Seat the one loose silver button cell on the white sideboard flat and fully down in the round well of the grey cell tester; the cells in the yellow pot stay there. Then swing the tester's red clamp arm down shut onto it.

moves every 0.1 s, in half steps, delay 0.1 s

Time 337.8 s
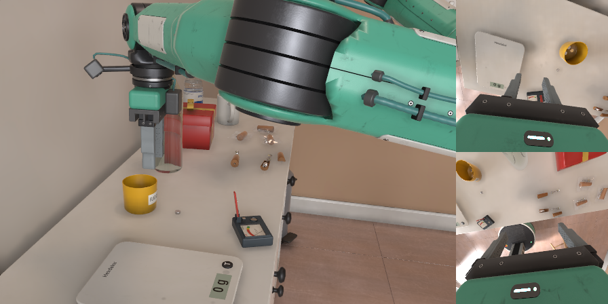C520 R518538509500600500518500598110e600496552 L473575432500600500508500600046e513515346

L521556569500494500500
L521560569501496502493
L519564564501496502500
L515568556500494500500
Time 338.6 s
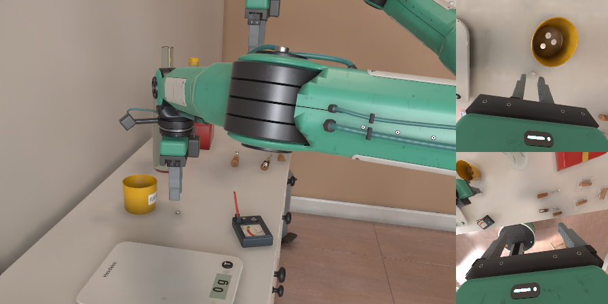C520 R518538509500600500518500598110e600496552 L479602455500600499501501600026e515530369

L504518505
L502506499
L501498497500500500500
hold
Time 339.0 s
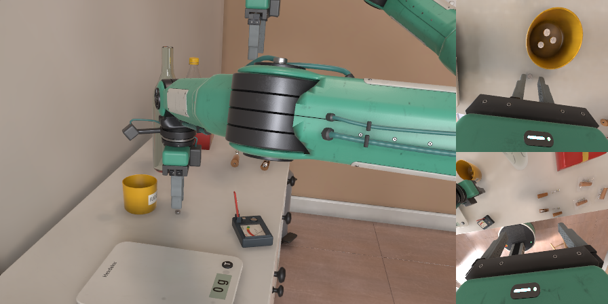C520 R518537509500600500518500598110e600496552 L480606456500600500501500600026e515533371

hold
L502498499
hold
L500502496
L501506493
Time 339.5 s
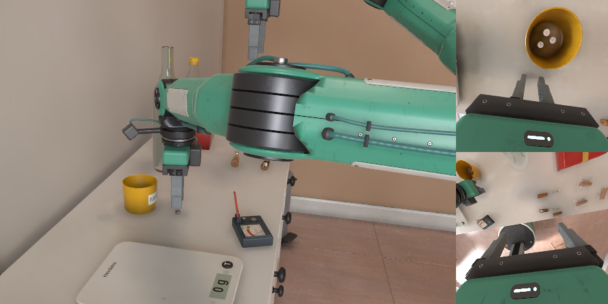C520 R518537509500600500518500598110e600496552 L480606457500600500501500600026e515533371

L501508491
L501508493
L501508493
L501508493
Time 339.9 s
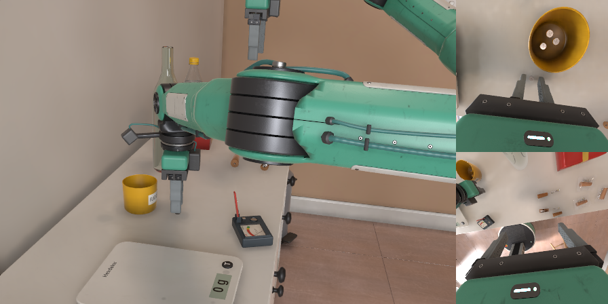C520 R518537509500600500518500598110e600496552 L480608455500600500501500600026e515534370

L500508496
L501510497
L501510497
L501508497
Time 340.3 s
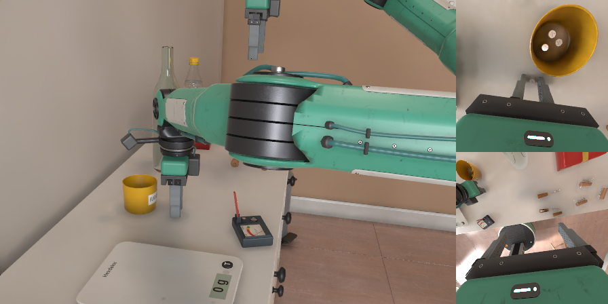C520 R518538509500600500518500598110e600496552 L479611455500600500501500600026e515535370

L501498497
hold
hold
hold
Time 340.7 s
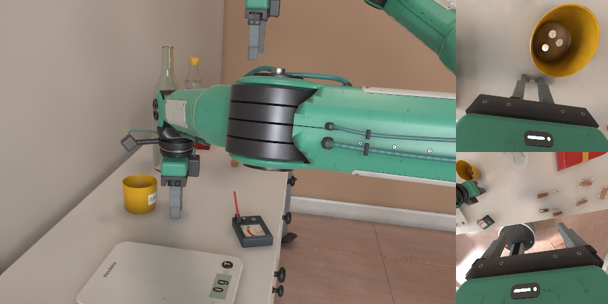C520 R518537509500600500518500598110e600496552 L479611455500600500501500600026e515536370

hold
hold
L506494499
L509492501
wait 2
L501498497500500500474
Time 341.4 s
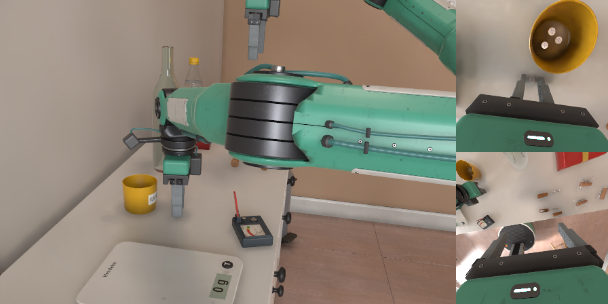C520 R518537509500600500518500598110e600496552 L480610455500600500501500600026e515535370

hold
hold
hold
L504494498
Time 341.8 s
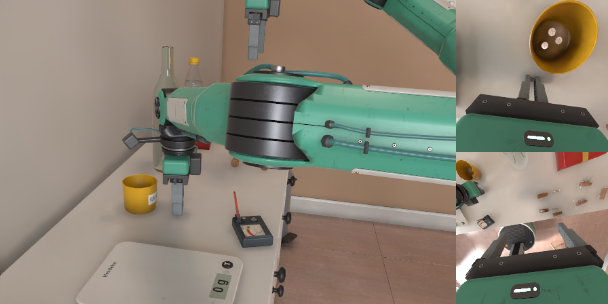C520 R518537509500600500518500598110e600496552 L480610455500600500501500600010e515535370

L503480497
L501464497
L501448497
L501444497
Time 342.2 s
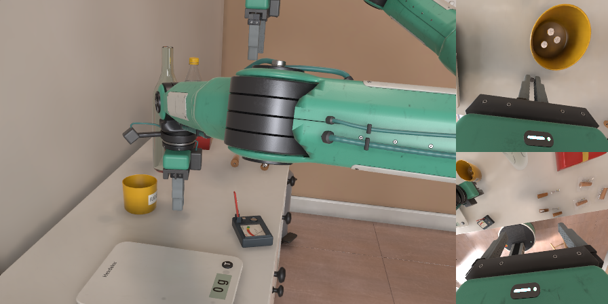C520 R518537509500600500518500598110e600496552 L480605455500600500501500600010e515531369

L501462497
hold
hold
hold
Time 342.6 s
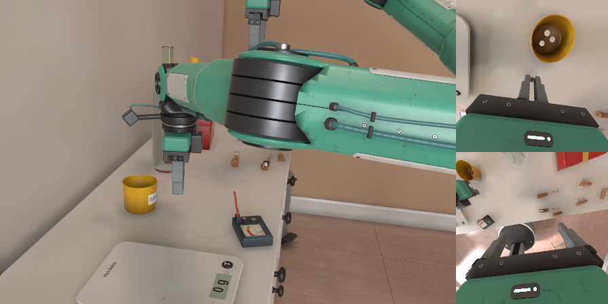C520 R518537509500600500518500598110e600496552 L480599455500600500501500600010e515529369

hold
hold
L503496497
L505496496
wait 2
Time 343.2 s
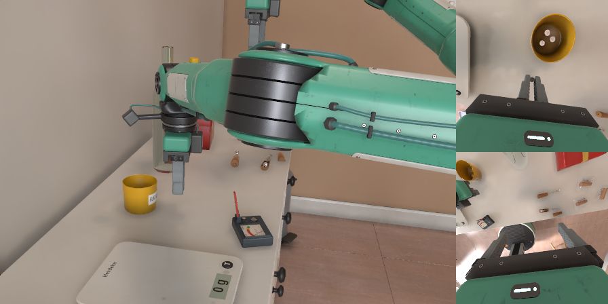C520 R518538509500600500518500598110e600496552 L481599455500600500501500600010e515529369

hold
L501478497
L505456496
L520440491500498500500
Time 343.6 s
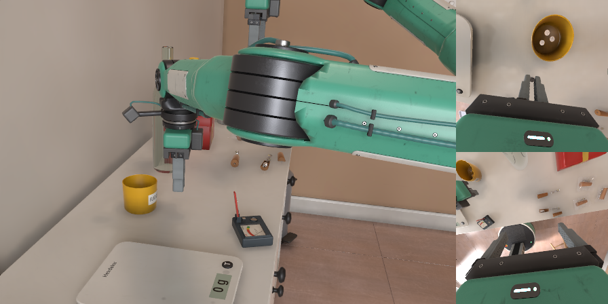C520 R518538509500600500518500598110e600496552 L481596455500600500501500600010e515528369

L539438485
L563456475500498500500
L580478468
L587492465500498500500
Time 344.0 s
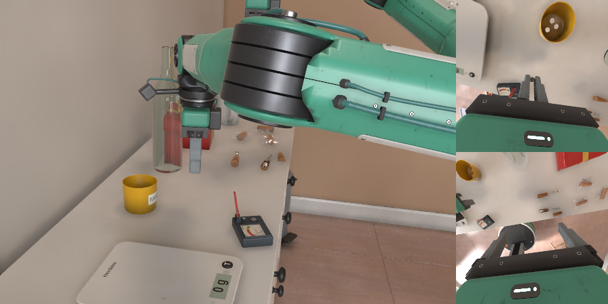C520 R518537509500600500518500598110e600496552 L491585451499600500499500600010e514520362

L590498466499496498500
L590506466e498486466
L584516468501498497500
L563536475500498500500
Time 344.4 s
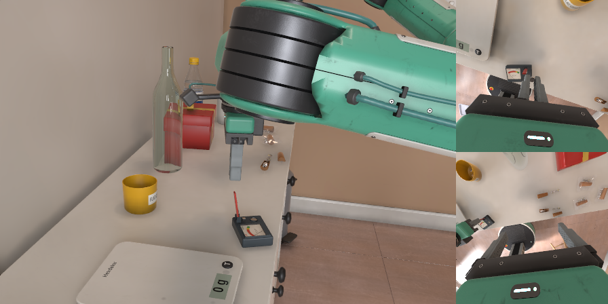C520 R518537509500600500518500598110e600496552 L512586443500600500497500600010e513516351

L539552484500498500500
L520548491
L507536497500498500500
L504518498
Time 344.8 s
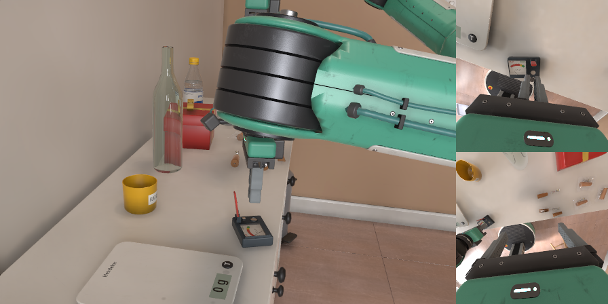C520 R518538509500600500518500598110e600496552 L517597441500600500496500600010e512520350

hold
L501498497
hold
hold
hold
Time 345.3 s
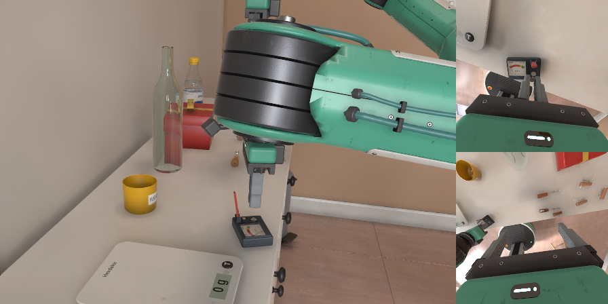C520 R518538509500600500518500598110e600496552 L517597441500600500495500600010e512521350

hold
L500498500
hold
L501498497
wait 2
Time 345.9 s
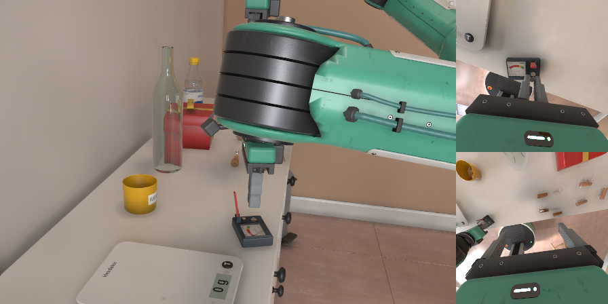C520 R518538509500600500518500598110e600496552 L517597441500600500495500600010e512521351

L503512501
L505524502
L505526502
L503520501
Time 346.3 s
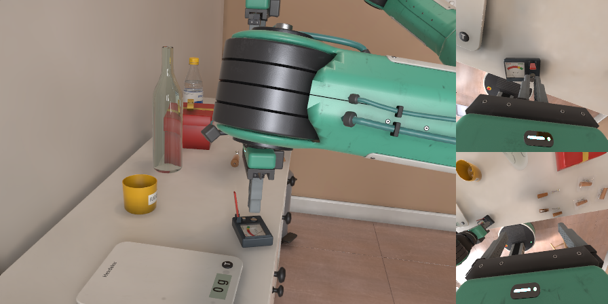C520 R518538509500600500518500598110e600496552 L518601442500600500495500600010e512522351

L502510499
hold
hold
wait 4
L503502497
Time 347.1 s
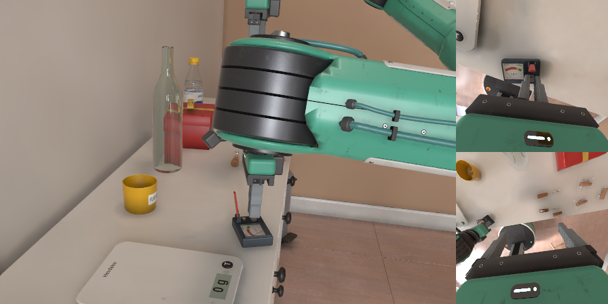C520 R518537509500600500518500598110e600496552 L518603442500600500495500600010e512524352

L503506497
L501508497
L501508497
hold
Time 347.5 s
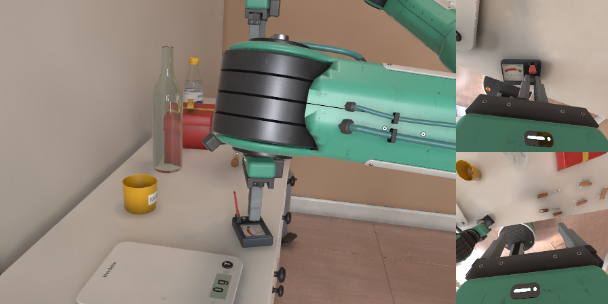C520 R518537509500600500518500598110e600496552 L518605442500600500495500600010e512525352

L502502499500500500510
L501502497500500500504
L501500497
hold
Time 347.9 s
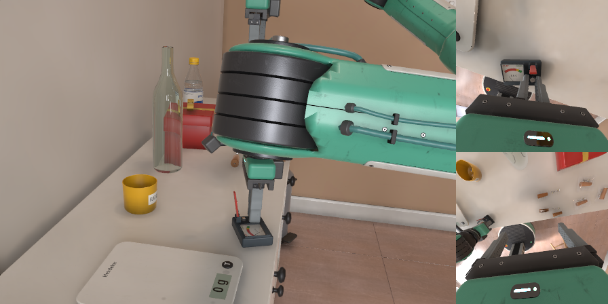C520 R518537509500600500518500598110e600496552 L518605442500600500495500600014e512525352

L502498499
L502492499
L502486499
L503488497
hold
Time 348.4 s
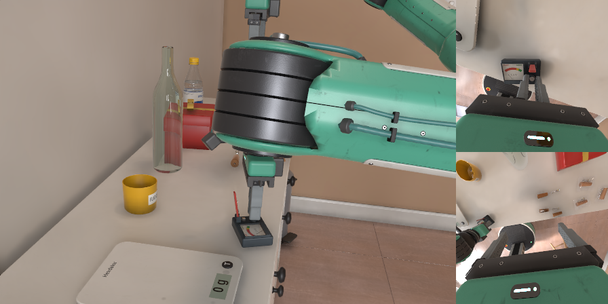C520 R518538509500600500518500598110e600496552 L518603442500600500495500600014e512525352

hold
L502498499500500500486
hold
hold
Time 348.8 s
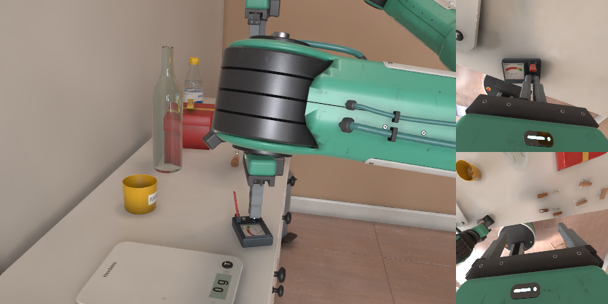C520 R518537509500600500518500598110e600496552 L518603442500600500495500600000e512524352

hold
L501500497
L501506497
L501512497
L502512499
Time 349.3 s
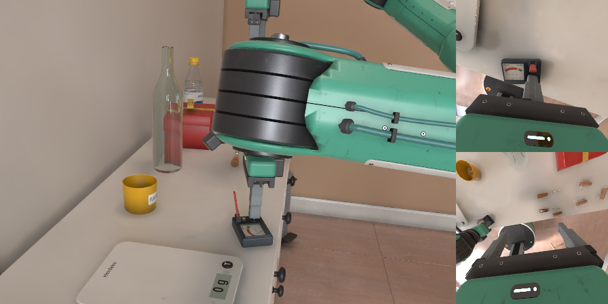C520 R518537509500600500518500598110e600496552 L518604442500600500495500600000e512525352

L502510499
L502512499
hold
hold
L501488497
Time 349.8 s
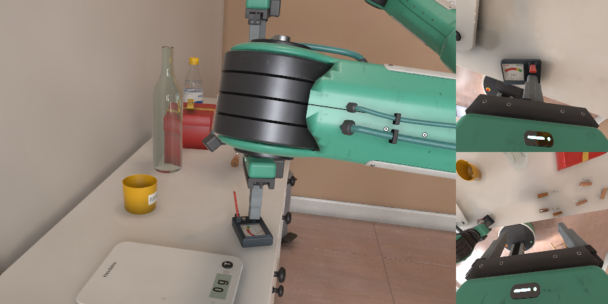C520 R518537509500600500518500598110e600496552 L518604442499600500495500600000e512525352

L499464498
L492440497502500499500
L489432494
L491454495
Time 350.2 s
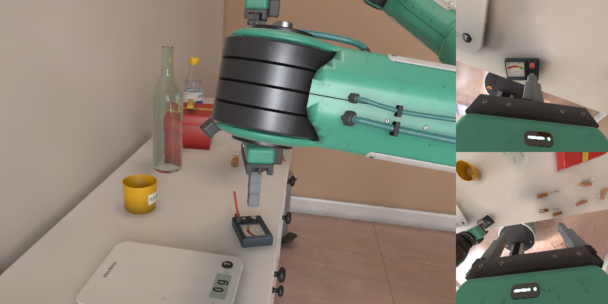C520 R518538509500600500518500598110e600496552 L517596442500600500495500600000e512522351

L497484497
hold
hold
hold
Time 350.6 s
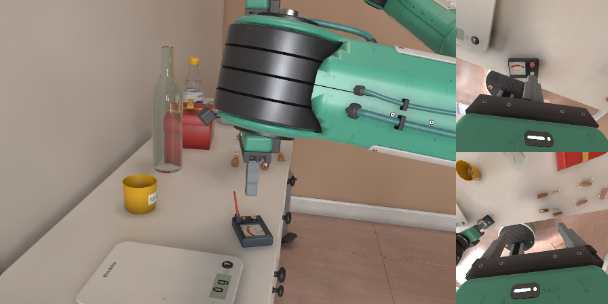C520 R518538509500600500518500598110e600496552 L516592442500600500495500600000e512519350

hold
L482482493e501490497
L460468489e502484488
L449478487
L451496486
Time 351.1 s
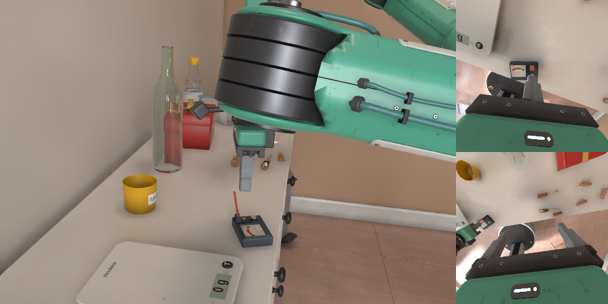C520 R518537509500600500518500598110e600496552 L510588441500600500496500600000e512517348

L465512489
L486522493
L511520500
L528512505
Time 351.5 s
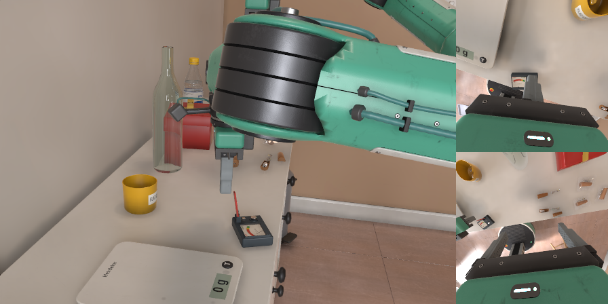C520 R518538509500600500518500598110e600496552 L504591439500600500496500600000e512519347

L538508508
L542508506
L537512506
L532520504
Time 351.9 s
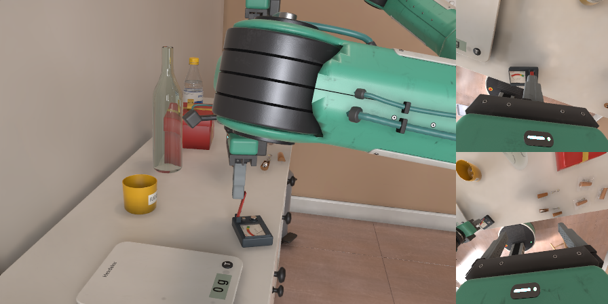C520 R518537509500600500518500598110e600496552 L511594441500600500496500600000e512520349

L525526502
L516530502
L509528501
L504522498
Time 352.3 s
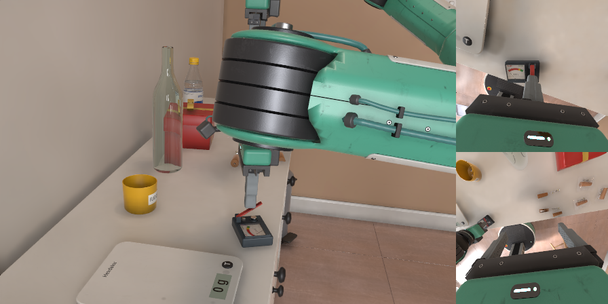C520 R518537509500600500518500598110e600496552 L516600442500600500496500600000e512524351

L501520497
L501518497
L501510497
L501510497
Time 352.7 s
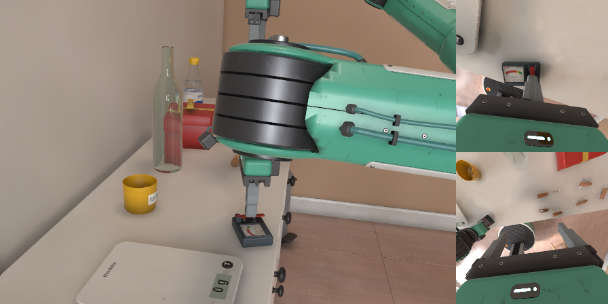C520 R518537509499600500518500598110e600496552 L516603442500600500496500600000e512525351

hold
hold
hold
hold
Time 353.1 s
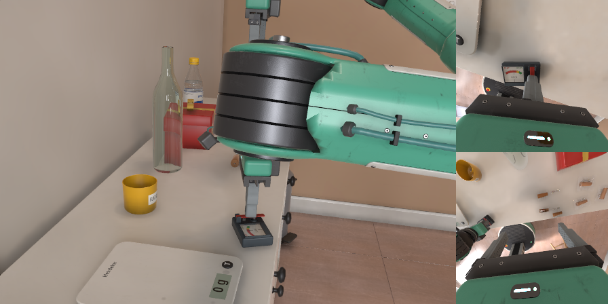C520 R518537509500600500518500598110e600496552 L516603442500600500496500600000e512525351

L501492497500500500510
L503472497500500500521
L506442499e504464498
L513422501500500500517
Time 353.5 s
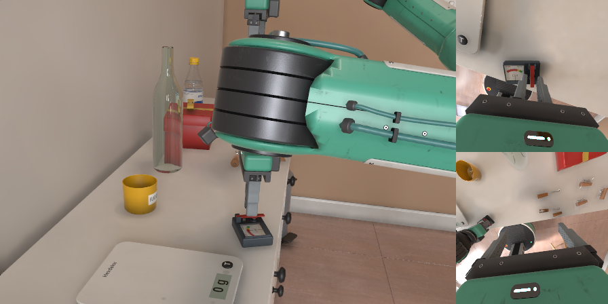C520 R517538509500600500518500598110e600496552 L516600442500600500495500600021e512524351

L522416501
L525422502500500500517
L523438503
L519456503
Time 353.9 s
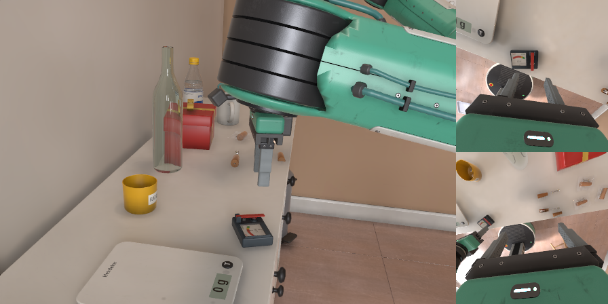C520 R518537509500600500518500598110e600496552 L520583443500600500495500600055e513514351

L511476500
hold
hold
hold
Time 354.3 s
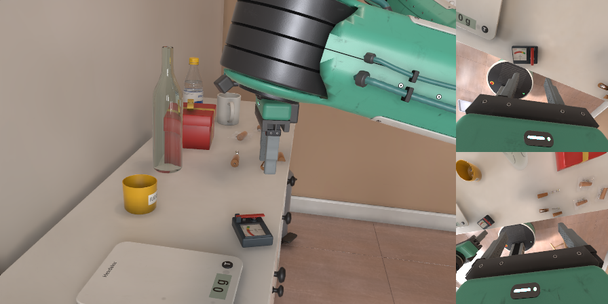C520 R518537509500600500518500598110e600496552 L522578443500600500496500600055e514511351

hold
hold
hold
hold
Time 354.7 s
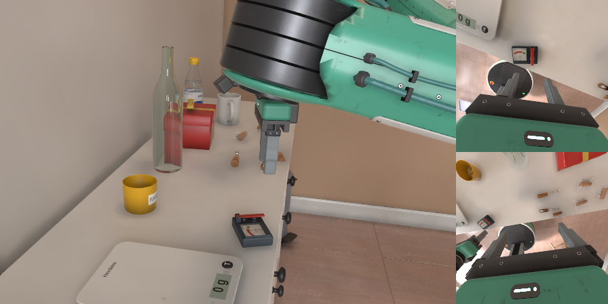C520 R518537509500600500518500598110e600496552 L522578443500600500495500600055e514511351

hold
hold
hold
hold
